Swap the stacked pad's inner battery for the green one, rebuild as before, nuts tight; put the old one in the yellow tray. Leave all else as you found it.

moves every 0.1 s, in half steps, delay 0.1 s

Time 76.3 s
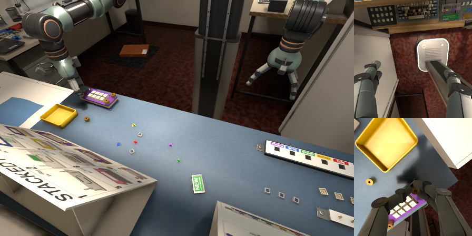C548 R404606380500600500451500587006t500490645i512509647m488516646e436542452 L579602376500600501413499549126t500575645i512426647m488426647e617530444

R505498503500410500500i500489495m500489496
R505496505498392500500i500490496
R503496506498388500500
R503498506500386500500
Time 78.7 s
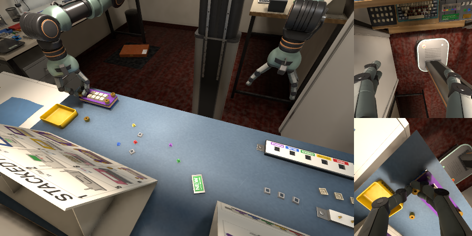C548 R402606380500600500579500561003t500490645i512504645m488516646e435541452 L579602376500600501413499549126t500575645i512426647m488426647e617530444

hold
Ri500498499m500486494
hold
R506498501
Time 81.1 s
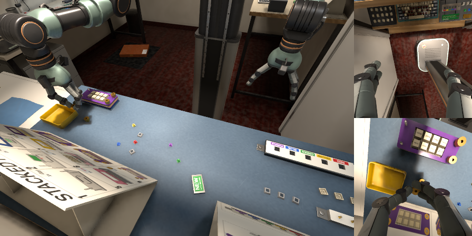C548 R409599354500600500599500489003t500491644i512505646m488517646e443542426 L579603376500600501413499549126t500575645i512426647m488426647e617530444

R508524476500534500500
R503546491498514500500t500510495i500499500m500486494
R500560498t500508497i500501500m500487495
R500550502t500508496
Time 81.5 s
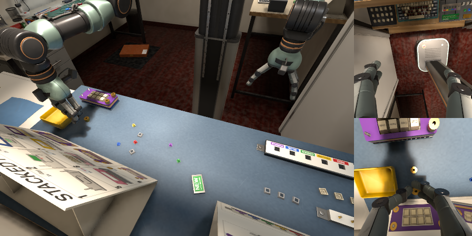C548 R410605347500600500591500459003t500491644i512505646m488517646e445541418 L579603376500600501413499549126t500575645i512426647m488426647e617530444

R500532502t500510495i500499499m500485494
R500516502t500509496i500499500m500487495
Rt500508497
hold
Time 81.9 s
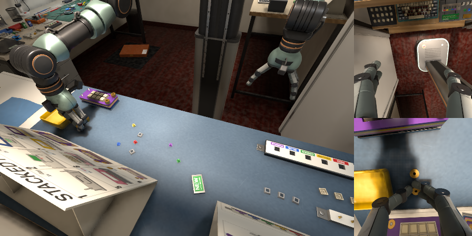C548 R410614347500600500591500459003t500491644i512506646m488517646e446540417 L579603376500600501413499549126t500575645i512426647m488426647e617530444

hold
hold
hold
Rt500504498i500501500m500494498
Rt500500499i500500499m500499500
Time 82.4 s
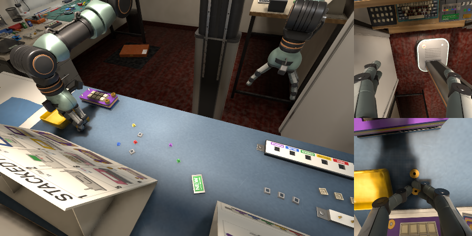C548 R410614347500600499591500459004t500490645i512505646m488517646e446540417 L579603376500600501413499549126t500575645i512426647m488426647e617530444

Rt500498500i500502500m500501500
Rt500497500i500503500m500503500
Rt500496500i500505501m500504500
Rt500494500i500512501m500505500
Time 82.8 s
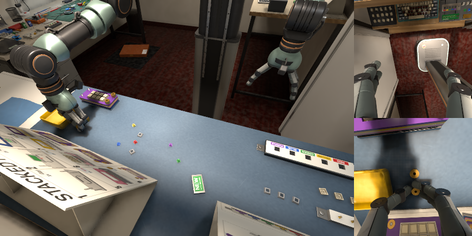C548 R410613347500600499591500459008t500488645i512507646m488520646e446540417 L579603376500600501413499549126t500575645i512426647m488426647e617530444

Rt500494501i500514501m500506500
Ri500510500m500504500
Ri500504500m500499500
Rt500499500m500496500
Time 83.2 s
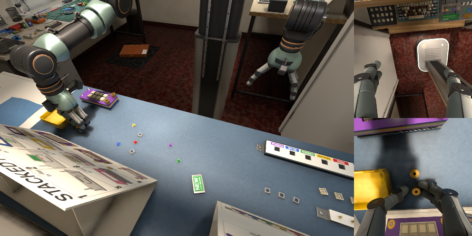C548 R410613347500600499591500459023t500482646i512519647m488525646e446540417 L579603376500600501413499549126t500575645i512426647m488426647e617530444

Ri500499500m500493500
hold
hold
hold
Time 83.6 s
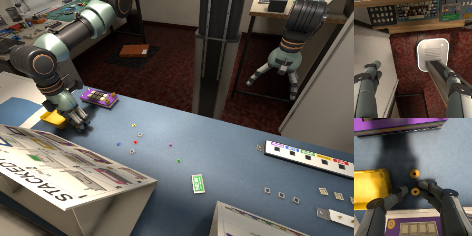C548 R410613347500600499591500459020t500481645i512518647m488519647e446540417 L579603376500600501413499549126t500575645i512426647m488426647e617530444

hold
R500480502
R500462502
R500450502
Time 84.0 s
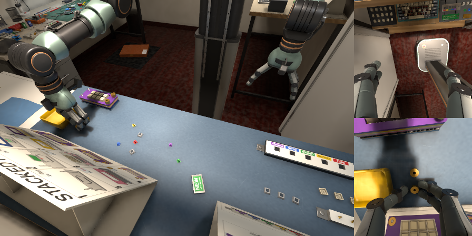C548 R410611347500600499591500459020t500481645i512518646m488518646e446540418 L579603376500600501413499549126t500575645i512426647m488426647e617530444

R503450504502504500500
R507456507502522500500
R510466512500544500500
R516480520500570500500
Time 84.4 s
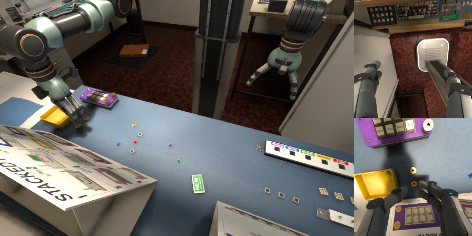C548 R411601348500600500586500449020t500481645i512518646m488518646e445541419 L579603376500600501413499549126t500575645i512426647m488426647e617530444

R521492525500592500500
R523496526500602500500
R523498526500606500500
R523500526500606498500
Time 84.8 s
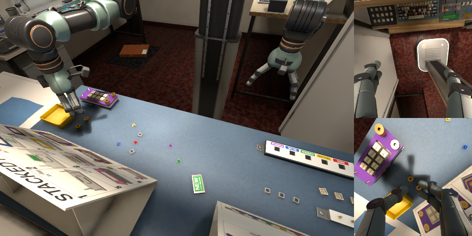C548 R415599353500600500534500406020t500481645i512518646m488518646e447544425 L579603376500600501413499549126t500575645i512426647m488426647e617530444

R523500526500606498500
R521498527500606500500
R523498526500606500500
R523498526500604500500
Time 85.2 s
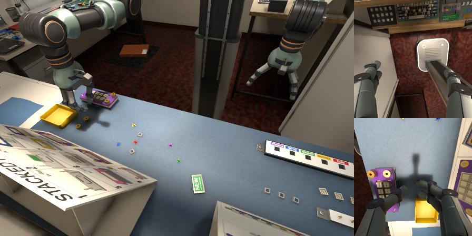C548 R420599359500600500456500410020t500481645i512518646m488518646e450546431 L579603376500600501413499549126t500575645i512426647m488426647e617530444

R521498527500604500500
R521500527500606500500
R521500527500606500500
R521498527500604500500
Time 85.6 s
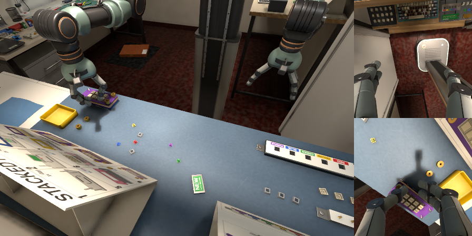C548 R425600364500600500405500469020t500481645i512518646m488518646e453548437 L579603376500600501413499549126t500575645i512426647m488426647e617530444

R523498526500602498500
R523500528500606498500
R521498527500604500500
R521498525500604500500
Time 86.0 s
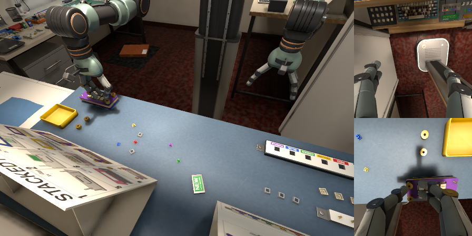C548 R429600370500600500411500546020t500481645i512518646m488518646e457549443 L579603376500600501413499549126t500575645i512426647m488426647e617530444

R523500524500602500500
R520500523500594500500
R518500521500586500500
R511508516500558500500
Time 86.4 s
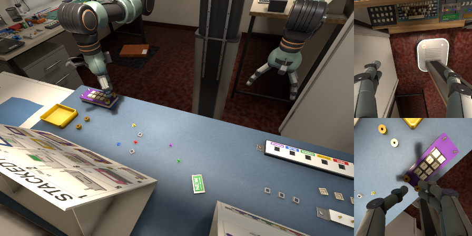C548 R434600375500600500465500594020t500481645i512518646m488518646e460550449 L579603376500600501413499549126t500575645i512426647m488426647e617530444

R505514507500528500500
R503510504500512500500
hold
hold
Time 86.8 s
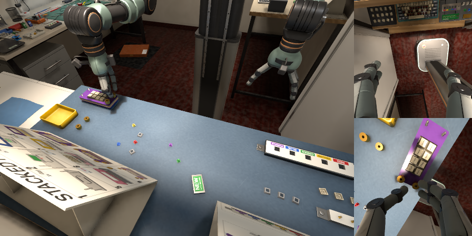C548 R435602377500600500486500599020t500481645i512518646m488518646e462550451 L579603376500600501413499549126t500575645i512426647m488426647e617530444

hold
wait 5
R498510502500494500500
R499520504500488500500
R501520504
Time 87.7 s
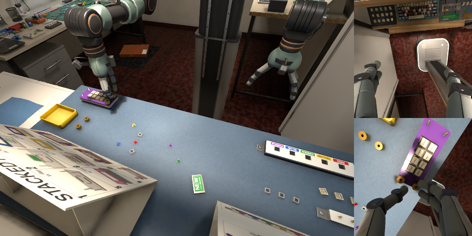C548 R435603377500600500483500599020t500481645i512518646m488518646e462550451 L579603376500600501413499549126t500575645i512426647m488426647e617530444

R500516502
R500508502
hold
hold
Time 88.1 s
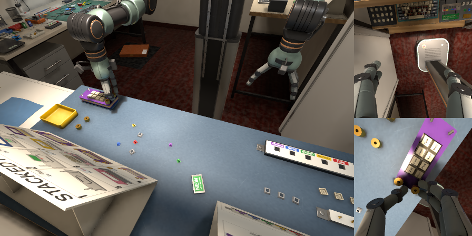C548 R435606377500600500481500598020t500481645i512518646m488518646e463550451 L579603376500600501413499549126t500575645i512426647m488426647e617530444

hold
Rt500505500i500495500m500495500
hold
Rt500505500i500495500m500495500
R500500500t500505500i500495500m500501500
Rt500505500i500495500
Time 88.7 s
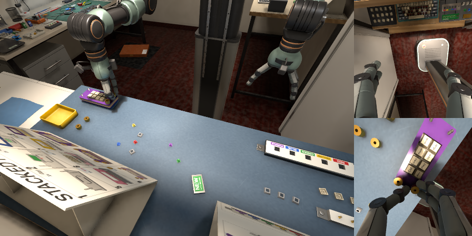C548 R435606377500600500481500598012t500486645i512514647m488515647e463550452 L579603376500600501413499549126t500575645i512426647m488426647e617530444

Rt500505500i500500499
Rt500504498i500496498m500493498
Rt500508496i500492497m500489497
R500498502500474500500t500508495i500490496m500488496
R502498502500428500500t500509496
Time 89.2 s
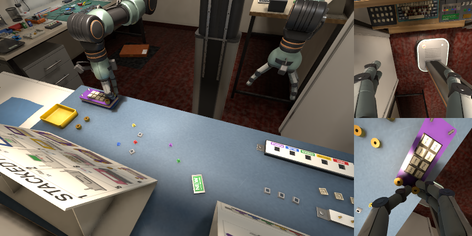C548 R435606377500600500481500598008t500489645i512513647m488515647e463550451 L579603376500600501413499549126t500575645i512426647m488426647e617530444

R502498502500396500500
R502498502500386500500t500510496i500493498
R503498504500386500500
R503498504500388500500t500512494i500492497m500489496
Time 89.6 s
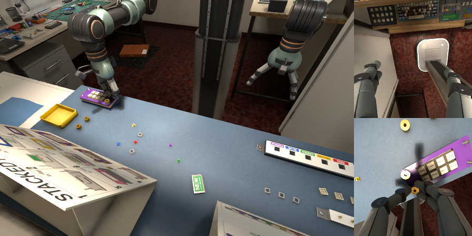C548 R435606377500600500423500564006t500489645i512511646m488514646e463550452 L579603376500600501413499549126t500575645i512426647m488426647e617530444

R501498504500386500500
R499498504500388500500t500513494
R499498504500386500500i500492497m500488496
R497498505500386500500t500514493
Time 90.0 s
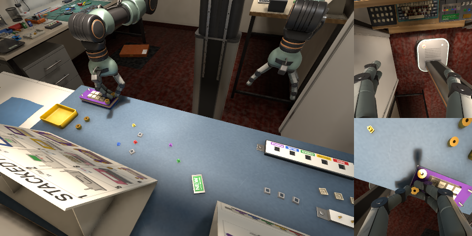C548 R436606378500600500401500485006t500489645i512510646m488513646e463550452 L579603376500600501413499549126t500575645i512426647m488426647e617530444

R494498503498386500500
R494498503498386500500
R494498503500388502500
R494498501500388502500
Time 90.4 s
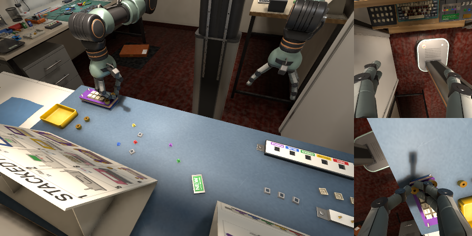C548 R436606379501600500448500415005t500489645i512510646m488513646e463550453 L579603376500600501413499549126t500575645i512426647m488426647e617530444

R494498501500386500500
R494498499500384500500
R494498499500386500500
R495498497500388500500
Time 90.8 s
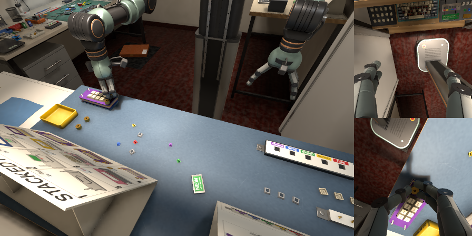C548 R435606379500600500530500405005t500489645i512510646m488513647e462550453 L579603376500600501413499549126t500575645i512426647m488426647e617530444

R495498497500386500500
R497498496500388500500
R497498496500386500500
R499498496498386500500
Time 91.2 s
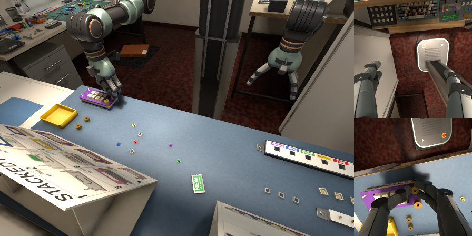C548 R434606378500600500591500460005t500489645i512510646m488513647e461550453 L579603376500600501413499549126t500575645i512426647m488426647e617530444

R501498496498388500500
R501498496500386502500
R502498498500412502500
R502498500500460500500
